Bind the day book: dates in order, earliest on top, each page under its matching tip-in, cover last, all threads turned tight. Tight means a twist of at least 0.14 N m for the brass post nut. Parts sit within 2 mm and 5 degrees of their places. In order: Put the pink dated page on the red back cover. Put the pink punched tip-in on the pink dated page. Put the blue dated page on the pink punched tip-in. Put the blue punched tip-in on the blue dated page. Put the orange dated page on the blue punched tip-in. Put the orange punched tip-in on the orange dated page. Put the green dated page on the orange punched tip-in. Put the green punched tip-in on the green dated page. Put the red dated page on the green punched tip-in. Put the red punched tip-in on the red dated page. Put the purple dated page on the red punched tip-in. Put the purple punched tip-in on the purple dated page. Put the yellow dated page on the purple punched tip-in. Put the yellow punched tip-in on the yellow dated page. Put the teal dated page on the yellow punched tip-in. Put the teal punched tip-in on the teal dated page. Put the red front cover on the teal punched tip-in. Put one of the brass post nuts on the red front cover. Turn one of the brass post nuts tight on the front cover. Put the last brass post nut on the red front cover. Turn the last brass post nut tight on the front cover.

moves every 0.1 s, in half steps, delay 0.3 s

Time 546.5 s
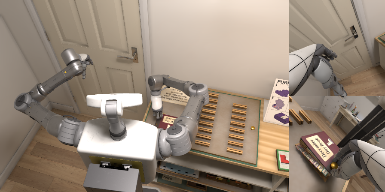C551 R505858499500600500501500400018t516533635i526569636m507567636r489543571e558779472 L399782531500600500485500401104t509510633i525388635m507387635r489387631e330771460

R503498497500552500500t504538482i496476491m500483492r500500497
R503498497500576500500t504537482m500484492r500500497
R504498498501584502500t504536483i497477491r500500497
R504498498501586502500t504534485i496479492m499485493r500501497
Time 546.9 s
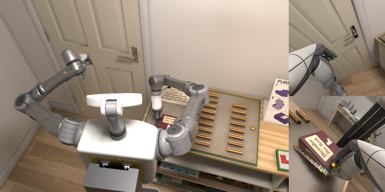C551 R504859499500600500497500400014t516536634i526568636m506565635r489544568e559779472 L399782531500600500485500401104t509510633i525388635m507387635r489387631e330771460

R505498496501586502500t503531487i496481493m499489495r500501497
R505498496500568500500t503528489i495483494m499492497r500501497
R504498494501536502500t502526490i495484494m499494497r500501498
R502498495501512502500t502524491i495485495m500495498
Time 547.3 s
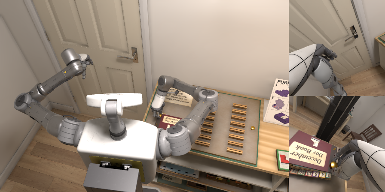C551 R504859499501600500438501422013t516536634i528568636m507562634r489544563e570783464 L399782531500600500485500401104t509510633i525388635m507387635r489387631e330771460

Rt502522492i495486495r500502499
Rt502522492i496486495
Rt501511497i498492498m500497499r500501500
Rt500501500i501499500m499500500r500499501
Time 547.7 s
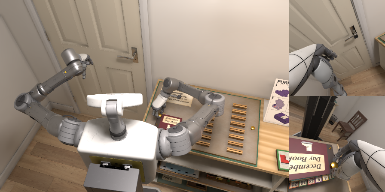C551 R505859499500600501422501438014t516536634i528568636m506563634r489545561e577784459 L399782531500600500485500401104t509510633i525388635m507387635r489387631e330771460

Rt500500499i501500500m500501500
Rt500500499m500501500
Ri500501500m500501500
Rt500500499m500502500
Rt499496500i499505499m500505500
Rt499492500i499507499m500511500r500498505
Ri498505499r500498507
